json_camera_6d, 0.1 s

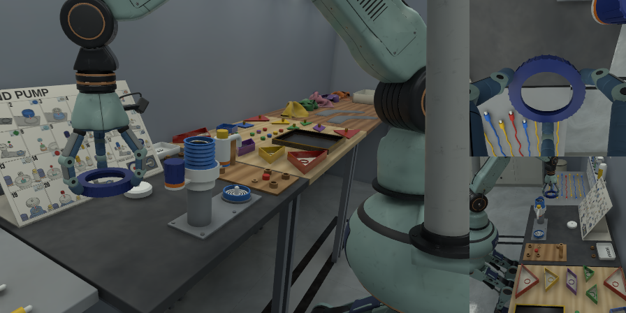R -226 36 585, -3 95 32, 44 30 -85, 89, tips 0 -54 146, 45 25 146, -44 26 146. Base. Camera 376, 4 -95 -31
{"arm": {"position": [-0.226, 0.036, 0.585], "rotation": [0.899, -0.109, 0.425, 0.438, 0.298, -0.848], "gripper": 0.089, "thumb": [0.000, -0.054, 0.146], "index": [0.045, 0.025, 0.146], "middle": [-0.044, 0.026, 0.146]}, "base": [0.000, 0.000, 0.000]}

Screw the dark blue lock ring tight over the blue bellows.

{"arm": {"position": [-0.200, -0.012, 0.588], "rotation": [0.819, -0.153, 0.553, 0.572, 0.277, -0.772], "gripper": 0.074, "thumb": [0.000, -0.032, 0.144], "index": [0.016, 0.009, 0.140], "middle": [-0.016, 0.009, 0.140]}, "base": [0.000, 0.000, 0.000]}
